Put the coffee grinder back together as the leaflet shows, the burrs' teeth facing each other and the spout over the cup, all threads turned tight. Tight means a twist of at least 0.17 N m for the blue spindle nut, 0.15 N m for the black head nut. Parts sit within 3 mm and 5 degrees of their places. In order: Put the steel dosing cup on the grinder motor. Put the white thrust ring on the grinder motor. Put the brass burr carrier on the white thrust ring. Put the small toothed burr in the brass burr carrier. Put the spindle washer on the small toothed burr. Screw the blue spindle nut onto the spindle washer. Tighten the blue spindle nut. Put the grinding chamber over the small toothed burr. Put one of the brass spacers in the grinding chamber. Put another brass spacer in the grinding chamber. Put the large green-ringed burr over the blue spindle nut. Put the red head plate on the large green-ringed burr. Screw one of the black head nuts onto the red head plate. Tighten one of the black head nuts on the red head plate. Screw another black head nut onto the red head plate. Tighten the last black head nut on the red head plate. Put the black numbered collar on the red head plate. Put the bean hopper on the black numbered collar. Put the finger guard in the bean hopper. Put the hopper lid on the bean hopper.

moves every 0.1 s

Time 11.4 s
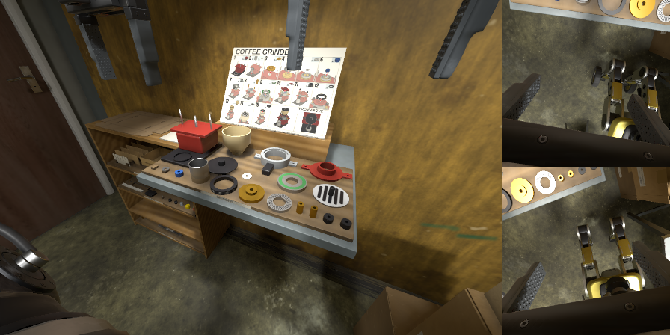C532 R527504300500600500587500450110e557468237 L454511331500600500587500450110e410479279

hold
R500498500 L500498500
R500494500e500494500 L500494500e500494500
R500489500e500488500 L500489500e500488500
R500484500e500482500 L500484500e499483500
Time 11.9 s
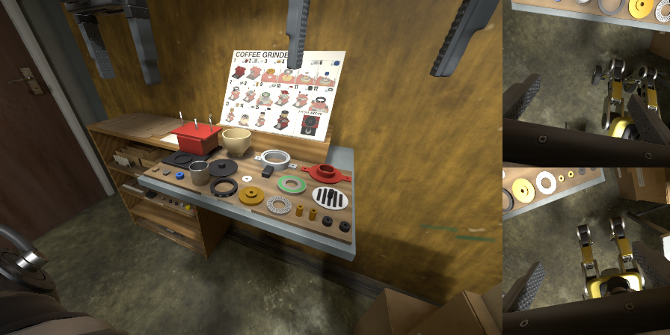C532 R525506299500600500586500449110e553471236 L452512331500600500586500449110e407482279

R500479500e500480500 L500479500e500480500
R500475500e499479501 L500475500e502478500
R500476500e499480501 L500475500e502478500
R500477500e499480501 L500477500e501479500
R499480500e500480500 L500480500e500480500
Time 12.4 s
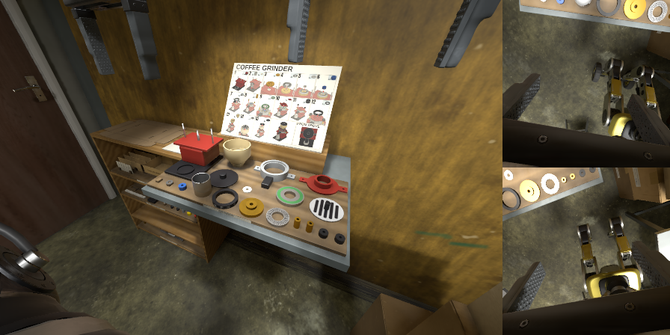C532 R524501298500600500586500449110e553468236 L452508329500600500586500450110e408479278

R499480500e500480500 L500481500e500480500
R500480500e500480500 L500480500e500480500
R501480500e500480500 L500480500e500480500
R500480500e500480500 L500480500e500480500
R500481500e500479500 L500481500e500480500
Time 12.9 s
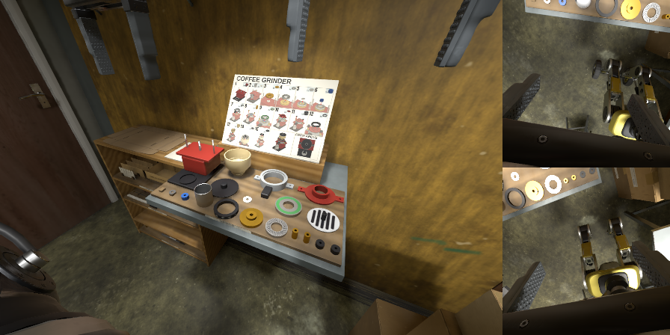C533 R527502297500600500586500449110e555469234 L454508328500600500586500449110e410479277

R500481500e500479500 L500480500e500480500
R500480500e500480500 L500480500e500480500
R500479500e500480500 L500480500e500480500
R500480500e500480500 L500481500e500480500
R500481500e500480500 L500480500e500480500
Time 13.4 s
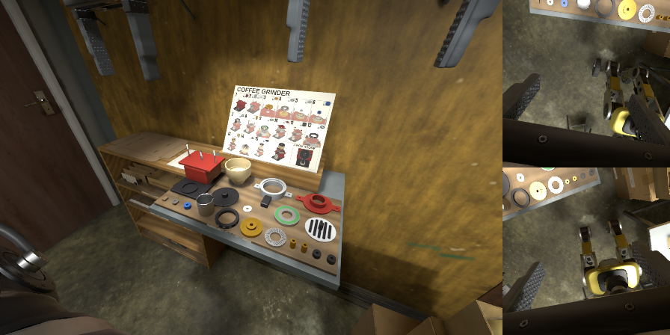C533 R526502300500600500587500450110e555469237 L453508330500600500587500450110e410479278

R500480500e500480500 L500479500e500480500
R500480500e501480500 L500480500e500480500
R500481500e501480500 L500482500e499480500
R500485500e501479499 L500485500e498481500
R500489500e501482499 L500489500e497485500
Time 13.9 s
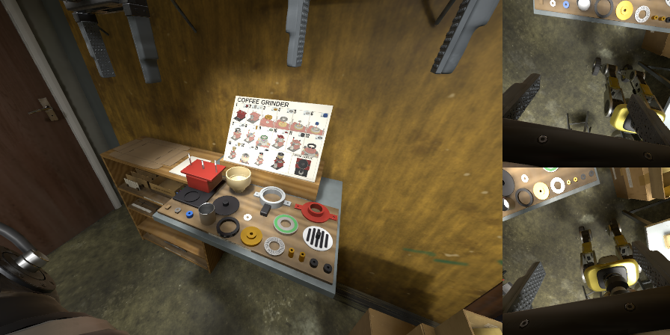C533 R523504300500600500586500450110e552469238 L450510331500600500587500450110e406480279

R500494500e501491499 L500494500
hold
hold
hold
hold
B500500502
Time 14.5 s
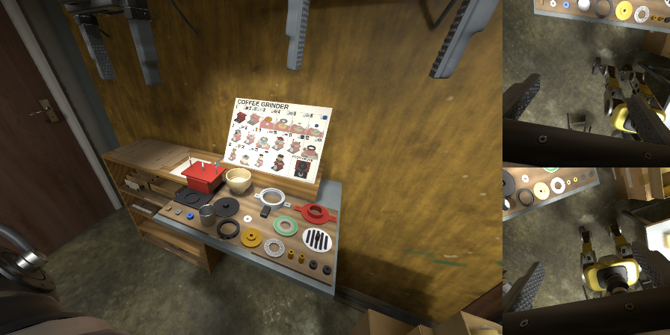C533 R524504294500600500586500449110e553468231 L452510326500600500586500449110e407479275

B500500510
B500500523
B500500537
L498500499 B500500550
R499500500 B500500560
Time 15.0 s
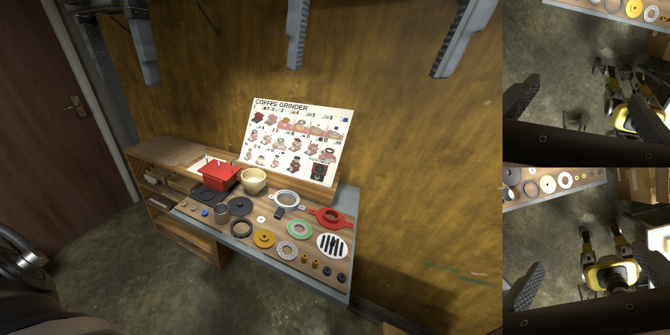C533 R527504299500600500587500451110e558468236 L454511328500600500587500451110e410479275

B500500567
R499500500 B500500572
B500500573
B500500571
B500500566
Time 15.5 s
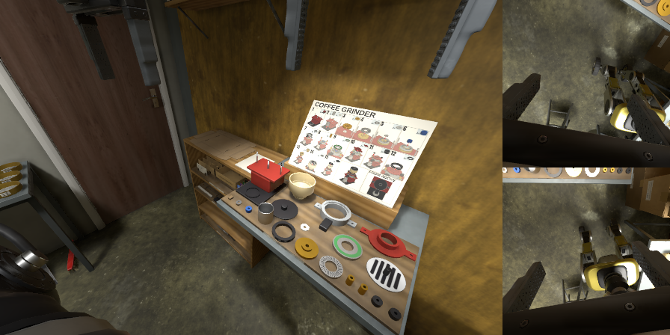C533 R524505299500600500587500451110e554469237 L450512329500600500587500451110e407480276

B500500559
B500500549
B500500537
B500500522
B501500507
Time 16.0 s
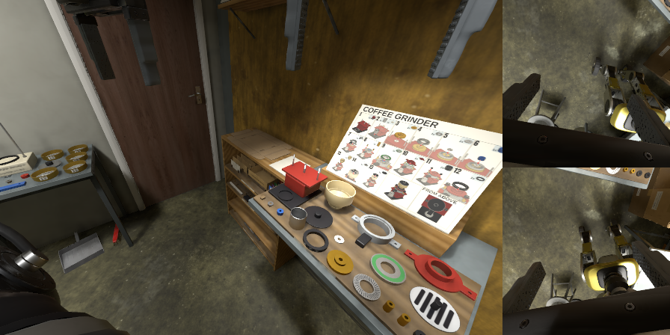C533 R524505300500600500586500449110e553469237 L451511331500600500586500449110e406480279

R502500500 L502500501 B508500491
L502500501 B521500474
B535499458
L504501504 B546498446
R503501502 B553497437
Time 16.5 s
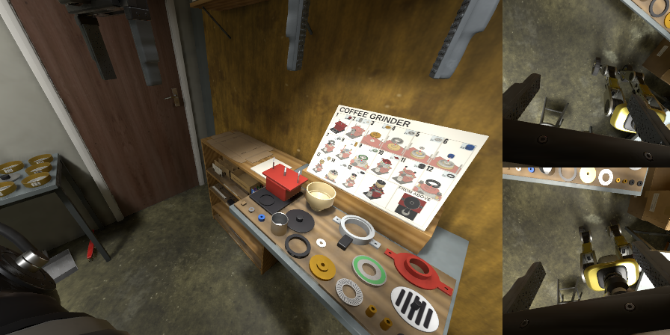C533 R528506301500600500585500447110e556470237 L456513334500600500585500447110e411481283

B556496433
B556496433
B552497437
R500499499 B545498446
B534498458
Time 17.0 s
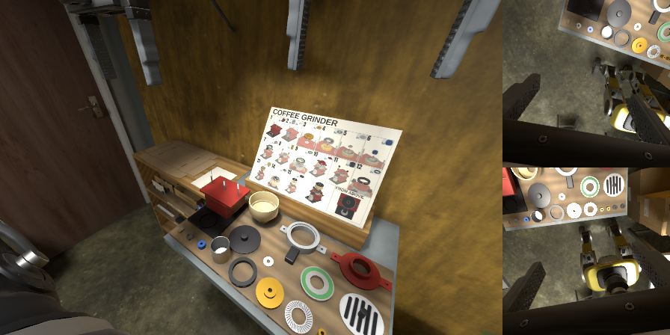C533 R527505300500600500586500448110e555469236 L455511332500600500586500448110e409479281

B521499474
R498499497 L498499497
R496499498
hold
L499500500
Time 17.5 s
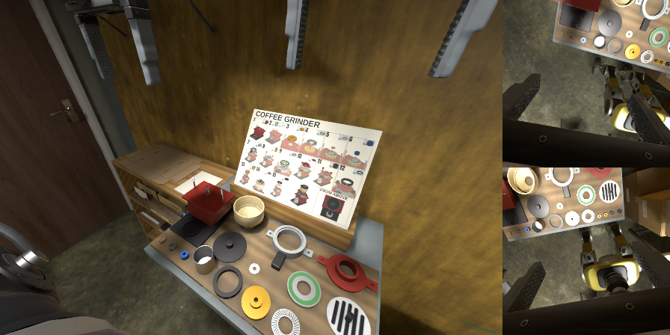C532 R522504297500600500586500449110e552468234 L450510328500600500586500450110e405479277

hold
hold
hold
hold
hold
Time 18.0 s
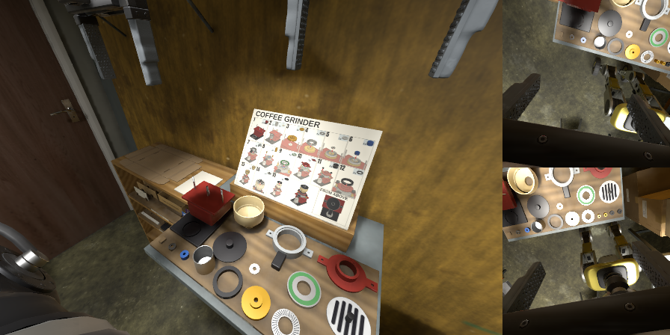C533 R522504297500600500586500449110e552468234 L450510328500600500586500449110e405479277

hold
L498501500500499500500
L493504501500498500500
L487508502500496499500
L482512502500494498500
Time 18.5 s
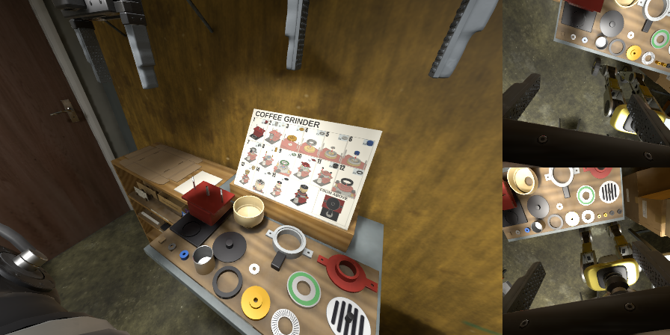C533 R522504297500600500586500449110e551468234 L447512329501600500588500452110e403481276

L477516502499492498500
L474522502498491498500
L474528502498490498500
L475534502497490498500
L478539501497491498500
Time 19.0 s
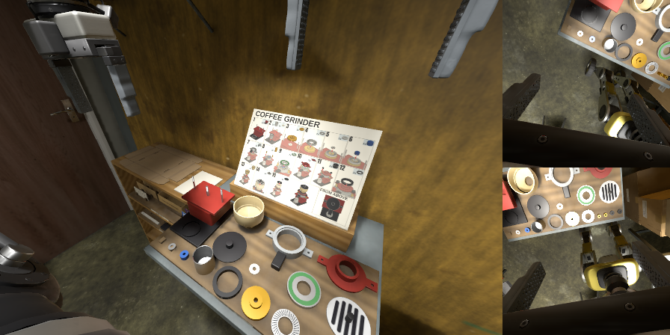C533 R522504297500600500586500449110e552468234 L433526330505600497595494468110e392493275

L483543500496493498500e480533501
L490546499495494498500e482537506
L499548499495496498500e486538510
L508549499496499498500e489540513
L515547498497502499500e493539516
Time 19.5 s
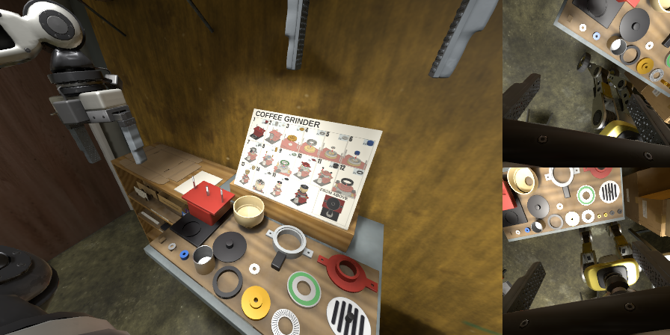C533 R522504297500600500586500449110e552468234 L430551330511599490597487478110e383513278

L522543497498504500500e498534519
L528539497499506501500e503533524
L532534496500507501500e506529525
L533528496502508502500e508524525
L532523495503509502500e512517525
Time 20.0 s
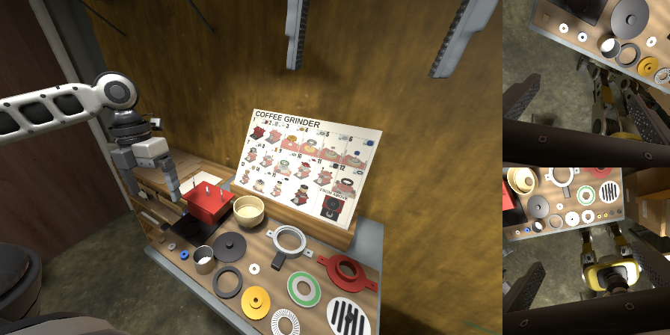C533 R522504297500600500586500449110e551468234 L445571328508599488594489467110e385529291

L531518494504510502500e513513523
L529515494505509502500e513510522
L525511495505508502500e513508519
Re501499500 L521508496504507502500e512503517
L517506496504506502500e510501514
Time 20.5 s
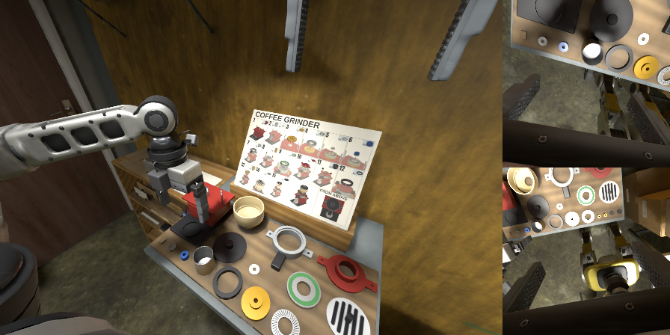C533 R522505297500600500586500449110e552468234 L460579325502600495588496452110e392535302

L514503497504506501500e509500512
L509503497503504501500e506500508
L504502499e503500504
Le501500502
hold
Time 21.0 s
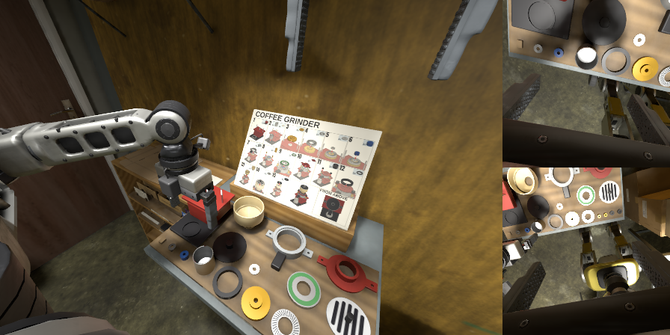C533 R522504297500600500586500449110e552468234 L464580324500600500585500447110e395535305

hold
hold
R517500487 L500511500500501500500
R535500474e539495474 L500525499
R544499468e544496469 L501539498
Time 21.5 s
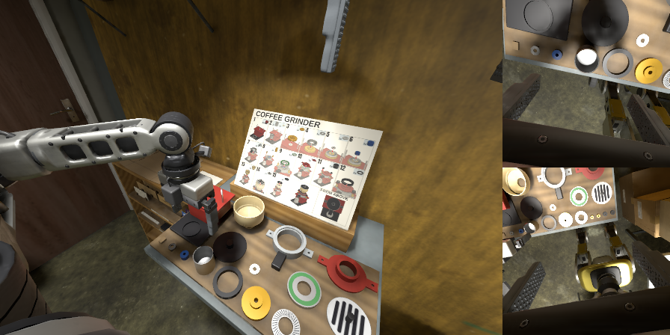C533 R532504290500600500586500449110e560467228 L464587324500600500584500446110e395535305

R543500469e541500470 L501548499500500500460
R541500470 L500549500500500500460
R541500469 L500544500500500500470
R542500468e538512472 L500534500
R539500471 L500524500
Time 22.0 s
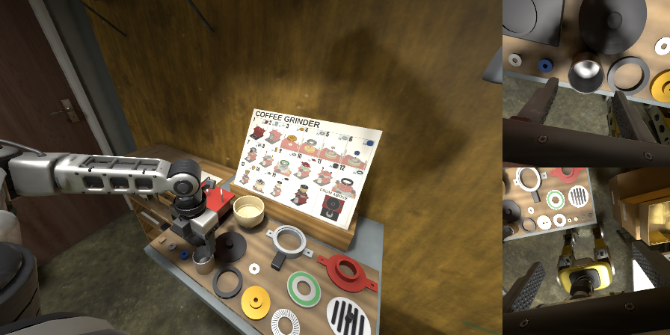C533 R554504273500600501586501449110e581469212 L464610324500600499584500446068e396540306

R524500483 L500513500
hold
hold
hold
R501500500 L500508500
